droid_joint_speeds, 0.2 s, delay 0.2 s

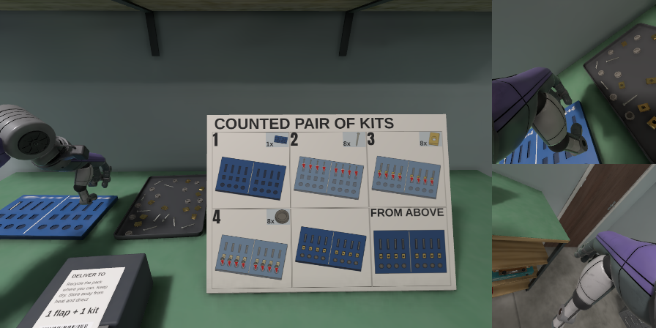R joints -52 63 134 130 106 -78 19, 332 -398 239, 17 0 -98, 98 0 17, 96, tips 15 -12 123, 21 106 124, 4 106 125, -13 107 122. L joints 135 129 -88 113 68 -67 33, 274 634 60, 2 3 -100, -68 -73 -3, 22, tips 17 -21 106, 17 -72 108, 6 -44 74, -10 -40 66. Torso joints 257. Base. Head 45 27. Camera 194 65 369, 63 63 -45, 71 -71 0

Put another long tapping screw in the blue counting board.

[0.00, -0.01, -0.02, 0.01, -0.01, 0.02, 0.00, 0.00, 0.000, 0.000, 0.000, 0.000, 0.000, 0.000, 0.000, 0.000, 0.000, 0.000, 0.000, 0.000, 0.18, -0.30, -0.32, -0.10, 0.70, 0.22, -1.32, 0.78, 0.000, 0.000, 0.000, 0.000, 0.000, 0.000, 0.000, 0.000, 0.000, 0.000, 0.000, 0.000, 0.005, 0.000, 0.000, 0.00, 0.00, 0.00]
